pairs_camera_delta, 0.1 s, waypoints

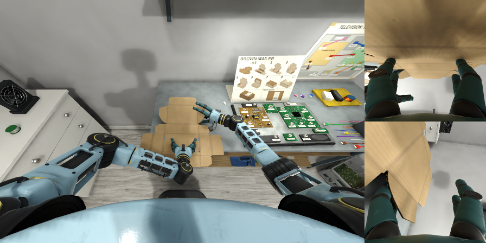R 97 -54 743, -85 -29 44, -25 -52 -82, 112, tips 19 -67 131, 19 66 131, -19 66 131, -19 -66 131. L 8 121 691, 3 -38 92, -100 -2 2, 112, tips 18 67 131, 19 -65 131, -19 -66 131, -19 66 131. Base. Head 0 56. Camera 669, 0 -56 -83

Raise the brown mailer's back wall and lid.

R: position x=-21 y=+5 z=-13 rotation rx=+7.5 ry=+1.1 rz=-5.5 thumb thumb_x=+0 thumb_y=+1 thumb_z=+0 | L: position x=-1 y=+4 z=+6 rotation rx=-0.5 ry=-0.3 rz=+0.5 thumb thumb_x=+0 thumb_y=-1 thumb_z=+1 index index_x=+0 index_y=-1 index_z=+0 | base forward=+0 left=+0 turn_left=+0.0 | head pan=-0.2 tilt=-0.1
